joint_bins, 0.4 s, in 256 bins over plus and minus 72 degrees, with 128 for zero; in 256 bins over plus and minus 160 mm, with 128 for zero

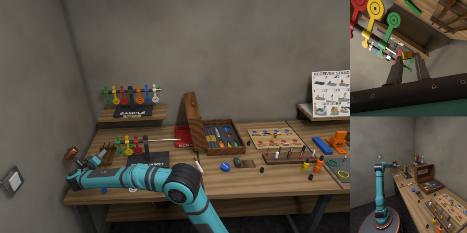R joints -39 21 90 -87 82 67, 830 342 138, 71 -70 -9, 46 56 -69, 25. Base. Camera -215 453 939, 74 -42 -52, -51 -86 -4

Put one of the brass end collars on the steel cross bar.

130 127 131 112 127 108 1 128 128 128
